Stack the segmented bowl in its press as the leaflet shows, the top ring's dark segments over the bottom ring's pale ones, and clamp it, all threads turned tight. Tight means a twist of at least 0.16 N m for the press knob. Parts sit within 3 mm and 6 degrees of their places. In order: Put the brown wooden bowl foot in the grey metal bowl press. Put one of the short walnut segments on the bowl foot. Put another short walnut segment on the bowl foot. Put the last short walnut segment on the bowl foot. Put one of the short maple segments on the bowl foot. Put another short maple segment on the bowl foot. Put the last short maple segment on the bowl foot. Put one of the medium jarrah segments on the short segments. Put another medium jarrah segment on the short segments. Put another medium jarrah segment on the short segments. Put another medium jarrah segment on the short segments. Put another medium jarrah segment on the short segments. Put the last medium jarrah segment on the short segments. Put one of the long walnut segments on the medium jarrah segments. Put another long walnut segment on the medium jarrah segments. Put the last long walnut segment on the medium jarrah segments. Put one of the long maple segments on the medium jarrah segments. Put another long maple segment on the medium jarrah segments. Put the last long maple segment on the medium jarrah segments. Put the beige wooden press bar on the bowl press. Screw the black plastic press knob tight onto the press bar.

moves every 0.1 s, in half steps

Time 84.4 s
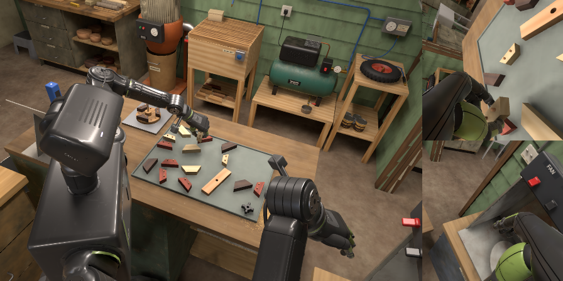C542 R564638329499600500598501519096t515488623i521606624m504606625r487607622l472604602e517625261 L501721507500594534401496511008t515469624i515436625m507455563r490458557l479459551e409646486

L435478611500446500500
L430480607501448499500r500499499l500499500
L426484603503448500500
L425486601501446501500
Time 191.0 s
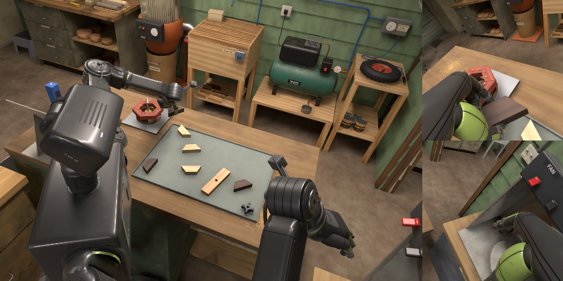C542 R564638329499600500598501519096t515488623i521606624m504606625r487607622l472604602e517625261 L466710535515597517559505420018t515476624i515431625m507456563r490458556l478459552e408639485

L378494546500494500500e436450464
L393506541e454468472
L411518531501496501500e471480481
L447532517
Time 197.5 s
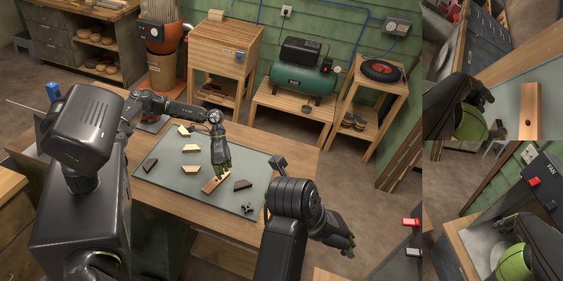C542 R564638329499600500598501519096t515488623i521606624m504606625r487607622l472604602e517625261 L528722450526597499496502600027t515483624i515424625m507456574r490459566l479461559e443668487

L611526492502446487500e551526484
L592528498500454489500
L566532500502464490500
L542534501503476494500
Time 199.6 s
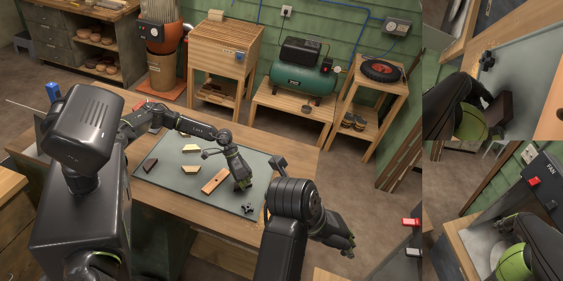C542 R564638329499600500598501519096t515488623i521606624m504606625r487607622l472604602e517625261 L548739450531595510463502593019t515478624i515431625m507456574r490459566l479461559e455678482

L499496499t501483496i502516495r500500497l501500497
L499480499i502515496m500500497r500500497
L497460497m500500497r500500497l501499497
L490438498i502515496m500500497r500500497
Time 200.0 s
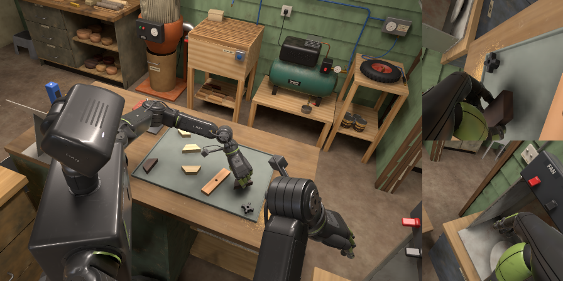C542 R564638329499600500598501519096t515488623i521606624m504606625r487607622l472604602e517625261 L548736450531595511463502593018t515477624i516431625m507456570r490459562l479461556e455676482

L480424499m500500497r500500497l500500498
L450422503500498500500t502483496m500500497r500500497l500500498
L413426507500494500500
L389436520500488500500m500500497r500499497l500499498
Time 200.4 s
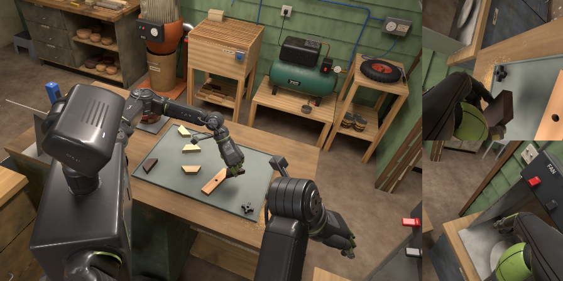C542 R564638329499600500598501519096t515488623i521606624m504606625r487607622l472604602e517625261 L538720451531594512461501592018t515477624i515431625m507456566r490459559l479460553e444667487

L384446532500482500500
L387452549497474500500
L393458565499466501500m500499498r500499499l500499499
L407466582499456501500
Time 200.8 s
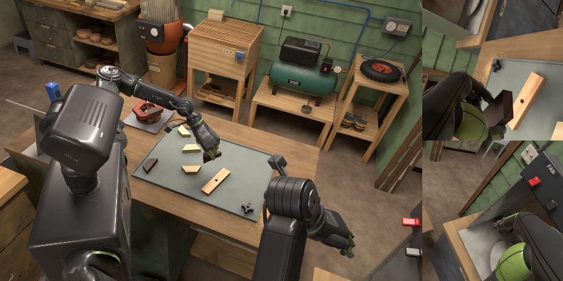C542 R564638329499600500598501519096t515488623i521606624m504606625r487607622l472604602e517625261 L511709464528594518441502581018t515477624i515431625m507456563r490458556l478459551e417645488

L419470595499452501500e410420464
L429474606499448501500e426442463
L435476611500444500500
L440480614501444501500
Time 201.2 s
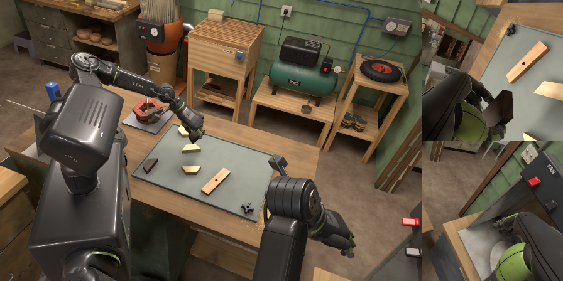C542 R564638329499600500598501519096t515488623i521606624m504606625r487607622l472604602e517625261 L496704488518595526414502550018t515477624i515431625m507455563r490458556l478458551e400631480

L444484616501444501500
L447486616500444500500e486466480
L446486617500442500500e496468484
L443488617501440501500e509464489
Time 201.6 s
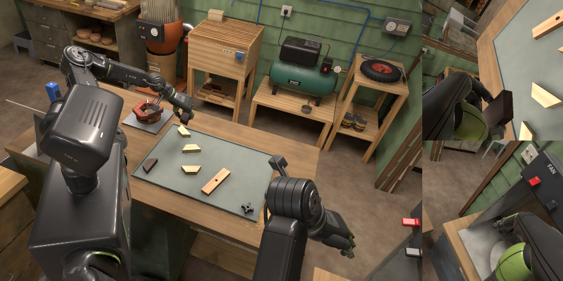C542 R564638329499600500598501519096t515488623i521606624m504606625r487607622l472604602e517625261 L485702511507595530401502515018t515477624i515431625m507455563r490458556l478458551e397623475

L442488616503442500500
L439490616503440500500
L436492613501438501500e558448500
L435492611501438501500e582446505
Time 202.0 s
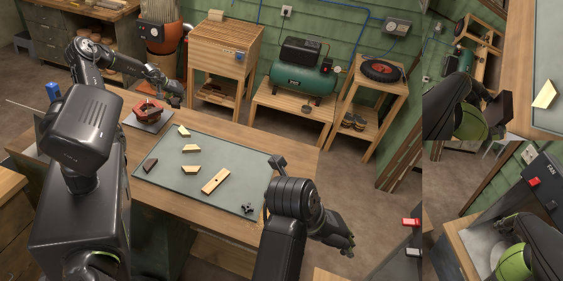C542 R564638329499600500598501519096t515488623i521606624m504606625r487607622l472604602e517625261 L472701537492595530405501470018t515477624i515431625m507455563r490458556l478458551e404614475

L430494610501436501500e596456508
L425498610501432501500e606474513
L421502602503430500500e607498520
L417506598503428500500e608520524
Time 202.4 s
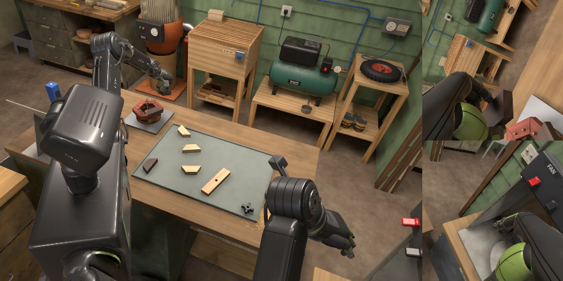C542 R564638329499600500598501519096t515488623i521606624m504606625r487607622l472604602e517625261 L452701563476595521436501423018t515477624i515431625m507455563r490458556l478458551e424609478

L418518588501430501500e600546530
L440544559501450501500e578564533
L471572525501476501500e550566527
L487578504500492500500e529558519
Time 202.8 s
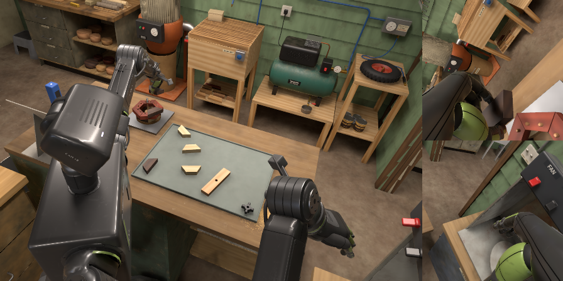C542 R564638330499600500598501519096t515488623i521606624m504606625r487607622l472604602e517625261 L442713574470595512463500407018t515477624i515431625m507455563r490458556l478458551e440620484

L494562497
L496534496
L497512494
hold
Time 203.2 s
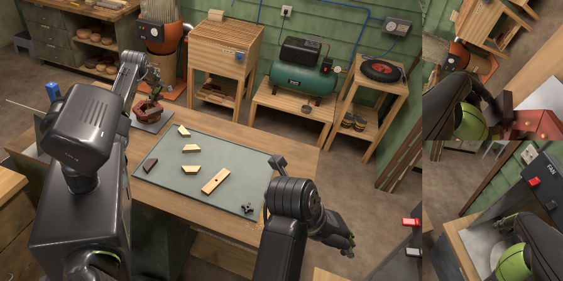C542 R564638329499600500598501519096t515488623i521606624m504606625r487607622l472604602e517625261 L441719574470595512463500407018t515477624i515431625m507455563r490458556l478458551e441627486

hold
hold
L497500494
L495502491
L495502489
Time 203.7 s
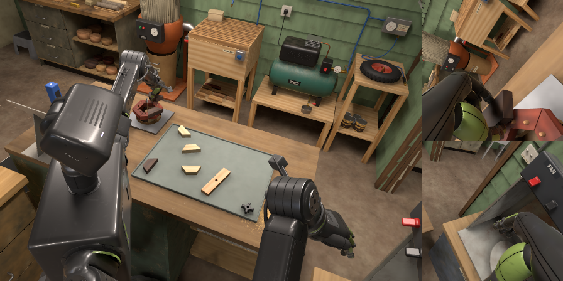C542 R564638329499600500598501519096t515488623i521606624m504606625r487607622l472604602e517625261 L441720573470595512463500407018t515477624i515431625m507455563r490458556l478458551e441627486

L495502489497500500500
L495502491
L494502497
L496502498
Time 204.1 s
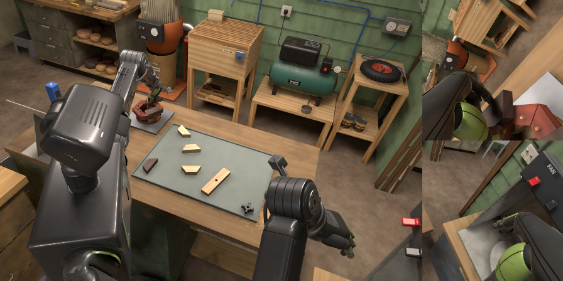C542 R564638329499600500598501519096t515488623i521606624m504606625r487607622l472604602e517625261 L440721572470595511463499407018t515477624i515431625m507455563r490458556l478458551e441627486

L497502500
L497502500
L497504497
L499506496
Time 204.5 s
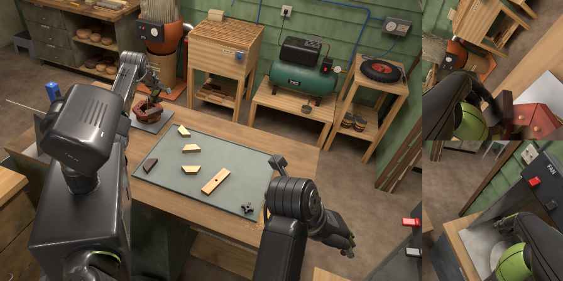C542 R564638329499600500598501519096t515488623i521606624m504606625r487607622l472604602e517625261 L440722572470595511463499407018t515477624i515431625m507455563r490458556l478458551e441628486

L500506497e507510502
L499504499e508508500
hold
hold
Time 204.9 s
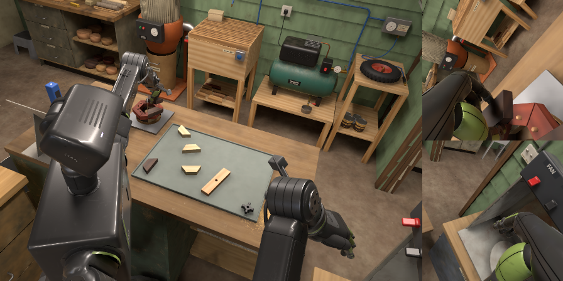C542 R564638329499600500598501519096t515488623i521606624m504606625r487607622l472604602e517625261 L440723572470595511463499407018t515477624i515431625m507455563r490458556l478458551e442629486

hold
Lt502491499i501507499
Lt500499500i500500501
Lt500502500i500498500
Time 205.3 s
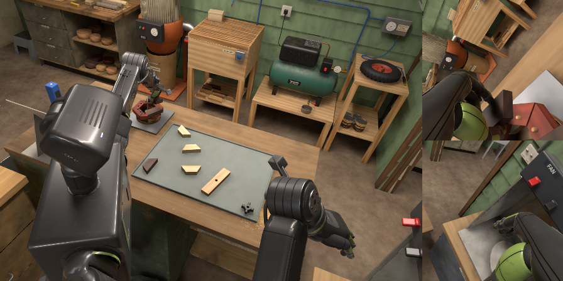C542 R564638329499600500598501519096t515488623i521606624m504606625r487607622l472604602e517625261 L440723572470595511463499407020t515478624i515430626m507455563r490458556l478458551e442629486

L497500497t500504500i500496500
Lt500505500i500495500m500501503r500501502l500501501
Lt500505500i500495500m500501507r500503503l500501504
Lt500503500m500502507r500501506l500501503
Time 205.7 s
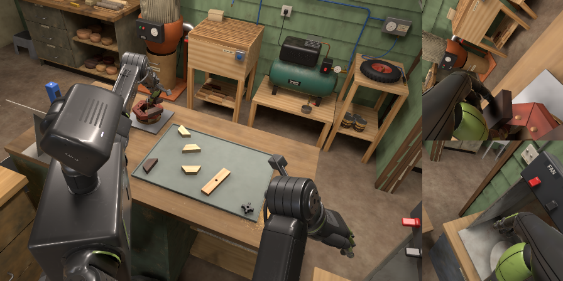C542 R564638330499600500598501519096t515488623i521606624m504606625r487607622l472604602e517625261 L440724572470595511463499407028t515483624i515424625m507456568r490460559l478460554e442629487

Lt500501500i500498500m500500506r500500504l501501505
Lm499500505r500501503l500500503
L499494499r500500502l500500503
L499484499m500500502r500500502
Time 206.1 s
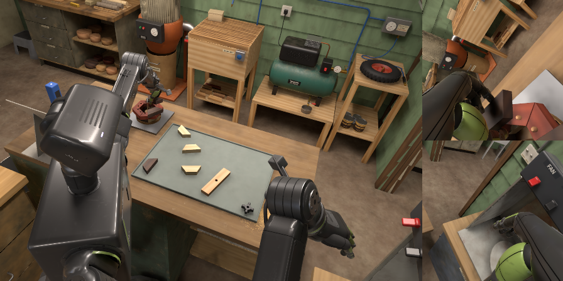C542 R564638329499600500598501519096t515488623i521606624m504606625r487607622l472604602e517625261 L440723572470595511463499407029t515484624i515423625m506457574r490460563l478460558e442629486

L497470497r500500502
L499454496r500500502l501500501
L499438496l501501501
L492426488504494499500t500499500i500501500
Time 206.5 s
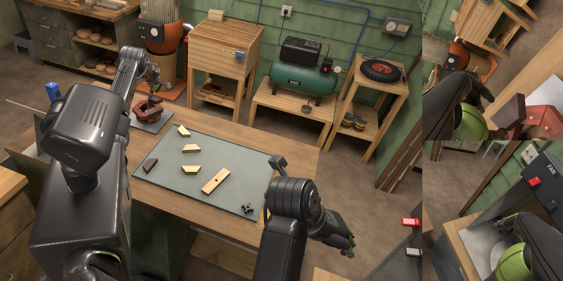C542 R564638329499600500598501519096t515488623i521606624m504606625r487607622l472604602e517625261 L440715572471595511463499407029t515484624i515423625m506457574r490460565l479460559e442622484

L477420478513484499500
L460438455521470496500
L444466426530452491500e539438457
L439494401531438490500e524450464
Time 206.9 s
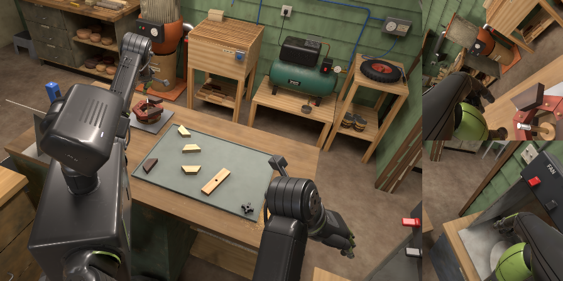C542 R564638329499600500598501519096t515488623i521606624m504606625r487607622l472604602e517625261 L431702561471594521490518402027t515483624i515424625m506457574r490460566l479461559e447608476

L447508385526436487500e492458471
L464518374516438485500e464466479
L484524375508442482500e442476488
L502526374500446483500e436488497
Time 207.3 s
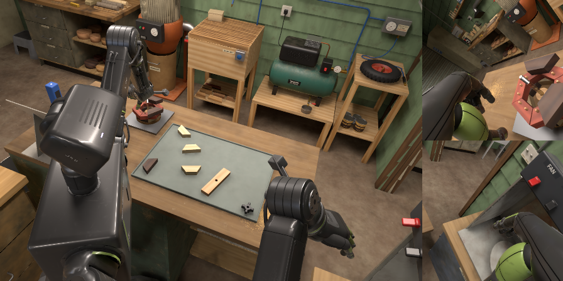C542 R564638329499600500598501519096t515488623i521606624m504606625r487607622l472604602e517625261 L426706534474595519536528411027t515483624i515424625m506457574r490460566l479461559e439599471

L518528376493450484500e439500503
L529530379488452484500e460508507
L537530382483454485500
L541530384481456488500
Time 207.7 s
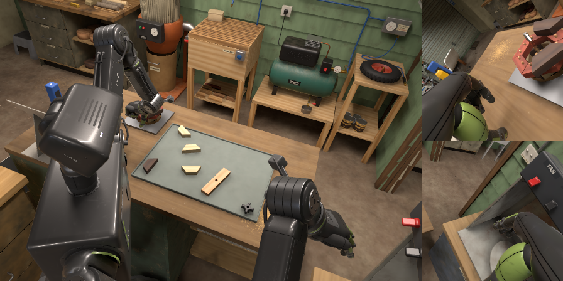C542 R564638329499600500598501519096t515488623i521606624m504606625r487607622l472604602e517625261 L432711512479598505564518425027t515483624i515424625m506457574r490460566l479461559e430600472

L544534387479458492500
L547536392477460497500
L548540397476462501500e524552535
L545544405479466504500e533562538
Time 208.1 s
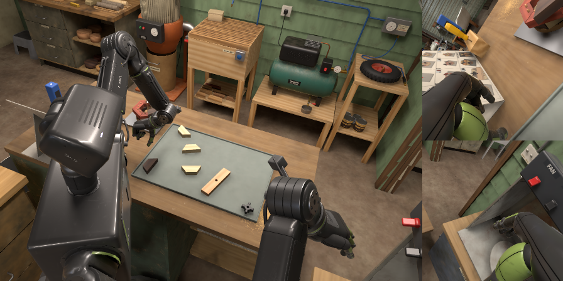C542 R564638329499600500598501519096t515488623i521606624m504606625r487607622l472604602e517625261 L443720485483597483585506448027t515483624i515424625m506457574r490460566l479461559e433608478

L538546420481472507500e526574539
L529546440486478505500
L518544464491486503500
L509532480494494500500
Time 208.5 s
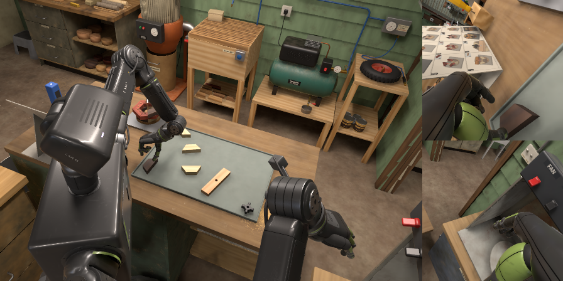C542 R564638329499600500598501519096t515488623i521606624m504606625r487607622l472604602e517625261 L448730474482594472591506460027t515483624i515424625m506457574r490460566l479461559e437623485

L502514490
L500502497
hold
hold
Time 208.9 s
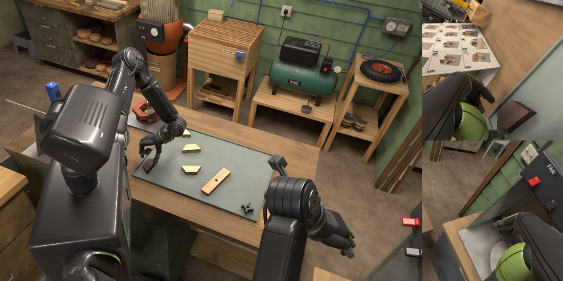C542 R564638329499600500598501519096t515488623i521606624m504606625r487607622l472604602e517625261 L449731474482594471591505460027t515483624i515424625m506457574r490460566l479461559e437626486

L499498499500498500500
L499502499
L500516500500500500500
L501532501500502500500
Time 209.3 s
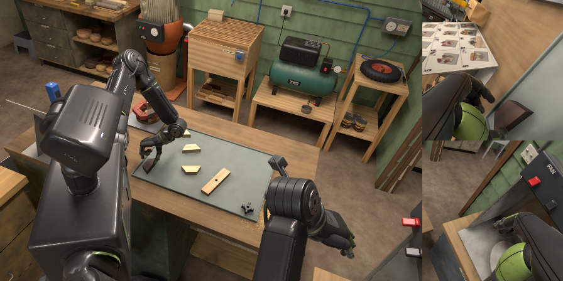C542 R564638329499600500598501519096t515488623i521606624m504606625r487607622l472604602e517625261 L449733474482594471592505460027t515483624i515424625m506457574r490460566l479461559e437628487

L500538500
L499534499t500495500i500505500
L500520497501500499500
Li500505500
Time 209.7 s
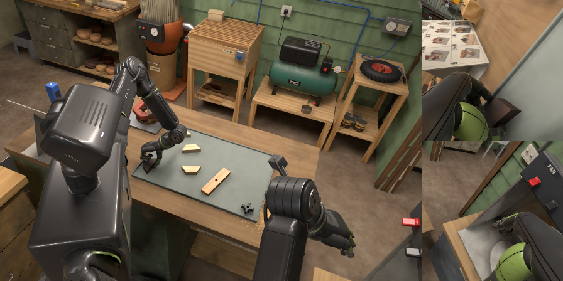C542 R564638329499600500598501519096t515488623i521606624m504606625r487607622l472604602e517625261 L449740474482594471592505460022t515480624i515428625m506457574r490460566l479461559e437636488

L500498497t500499500i500502500
Lt501493499i501508499m500500499r500499499l500500499
Lt501487498i502514497m500500497r500500497l500500497
Lt501483496i502516495m500500497
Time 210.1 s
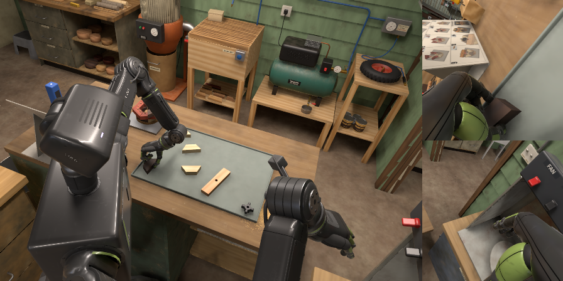C542 R564638329499600500598501519096t515488623i521606624m504606625r487607622l472604602e517625261 L449740474482594472592505460018t515477624i516431625m507457572r491460564l479461557e437636488

Li502515496m500500497r500500497l501500497
L499494499t501482496i501516496m500500497r500500497
L499478499m500500497l501499498
L497458500t502483496i502517496m500500497r499500497l500500498
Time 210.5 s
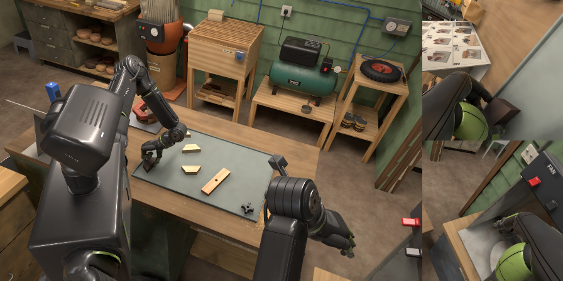C542 R564638329499600500598501519096t515488623i521606624m504606625r487607622l472604602e517625261 L449737474483594472592505460017t515476624i514431625m507457568r491460560l479460554e436634488

L494438505500504500500m500500497l500500498
L487424518500512500500
L470424547500526500500t501483496m500500497r500499498l500499498
L455430578501542501500
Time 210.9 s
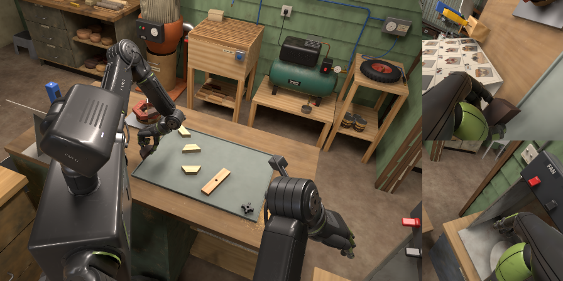C542 R564638329499600500598501519096t515488623i521606624m504606625r487607622l472604602e517625261 L445722482479594474585504447017t515476624i515431625m507457565r490460558l479460552e434618483

L448442599501554501500e484416454
L447450610500562500500m500499499r500499499l500499499e484430454
L451456617501568501500
L458460619501570501500
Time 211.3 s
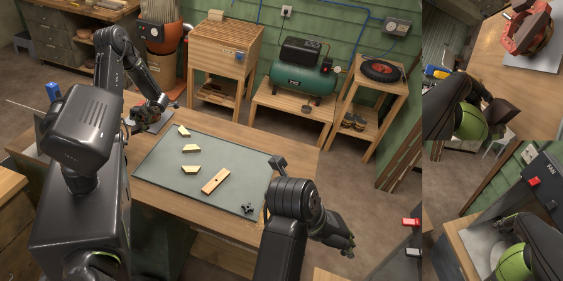C542 R564638329499600500598501519096t515488623i521606624m504606625r487607622l472604602e517625261 L434712506470594486552504415018t515476624i515431625m507456563r490459556l478459551e430602473

L464462622501576501500m500499499r500498499l500499500
L470464619503580500500
L477468610503580500500
L483468601503582500500
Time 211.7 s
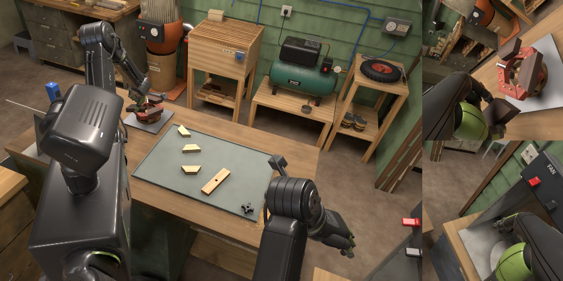C542 R564638329499600500598501519096t515488623i521606624m504606625r487607622l472604602e517625261 L428705532467594505497504400018t515476624i515431625m507455562r490457556l478458551e421597468

L486472587501584499500
L487476576501584499500
L487480562501582499500
L486484549503582500500
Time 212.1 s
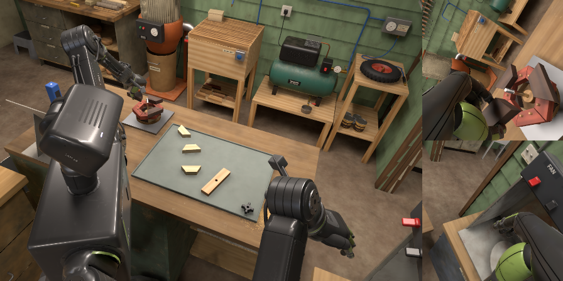C542 R564638329499600500598501519096t515488623i521606624m504606625r487607622l472604602e517625261 L426701549477595522440504420018t515476624i515431625m507455562r490457556l478458551e407602467

L479488536503582500500
L474494525500582500500
L469504513500582500500
L467518506500576500500
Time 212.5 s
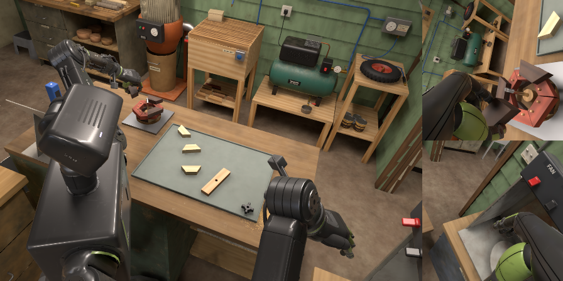C542 R564638329499600500598501519096t515488623i521606624m504606625r487607622l472604602e517625261 L420701554494595532405504470018t515476624i515431625m507455562r490457556l478458551e393616470

L477548502499548499500
L490574498499522499500
L500572497500506500500
L502554496
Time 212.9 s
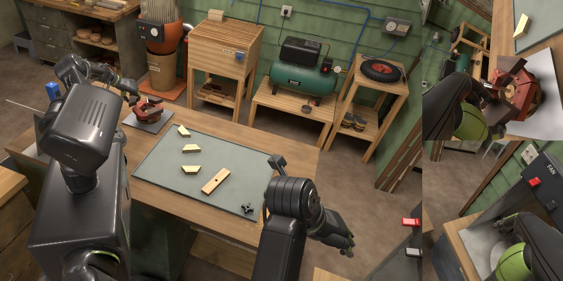C542 R564638330499600500598501519096t515488623i521606624m504606625r487607622l472604602e517625261 L418716555500595532401505486018t515476624i515431625m507455562r490457556l478458551e392630475

L500528497
L500506497500500500500
hold
hold
L500498497
